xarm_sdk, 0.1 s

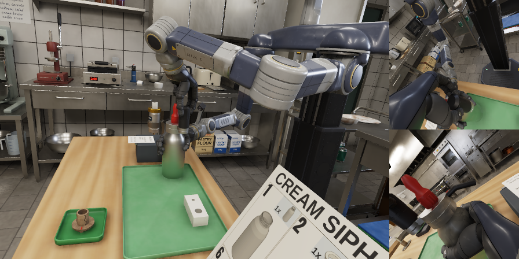R 482 21 957, 28 94 -18, 96 -28 2, 62, tips 16 11 124, 21 92 126, 5 84 125, -13 89 121, -27 96 107. L 464 53 1092, 0 0 -100, 73 69 0, 25, tips 16 -26 124, 23 -66 125, 5 -67 125, -10 -43 56, -22 -42 51. Base. Camera 664 758 1266, -30 -90 -30, -95 29 9
right.set_servo_cartesian([482.4, 20.9, 957.3, 174.7, -79.6, 78.8])
right.set_gripper_position(549)
right.move_thumb(16.1, 10.9, 124.2)
right.move_index(20.7, 92.1, 125.9)
right.move_middle(5.5, 83.7, 124.9)
right.move_ring(-12.9, 88.5, 121.4)
right.move_little(-27.4, 96.0, 106.6)
left.set_servo_cartesian([463.6, 52.7, 1091.7, 179.9, 0.3, 133.3])
left.set_gripper_position(225)
left.move_thumb(15.5, -26.2, 124.2)
left.move_index(23.2, -66.3, 124.8)
left.move_middle(5.4, -67.1, 125.1)
left.move_ring(-9.9, -43.1, 56.1)
left.move_little(-21.8, -41.6, 50.6)
base.move(0.0, 0.0, 0.0)

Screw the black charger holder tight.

right.set_servo_cartesian([481.6, 21.6, 954.6, 179.9, -80.0, 74.0])
right.set_gripper_position(421)
right.move_thumb(12.0, 35.7, 121.2)
right.move_index(21.0, 84.4, 127.0)
right.move_middle(5.6, 82.6, 124.8)
right.move_ring(-13.0, 88.4, 121.4)
right.move_little(-26.4, 85.5, 110.3)
left.set_servo_cartesian([463.4, 52.3, 1091.1, 180.1, -0.2, 120.8])
left.set_gripper_position(99)
left.move_thumb(14.5, -33.2, 123.2)
left.move_index(23.2, -63.3, 124.8)
left.move_middle(5.4, -63.1, 124.1)
left.move_ring(-10.0, -43.3, 56.0)
left.move_little(-21.1, -41.7, 51.2)
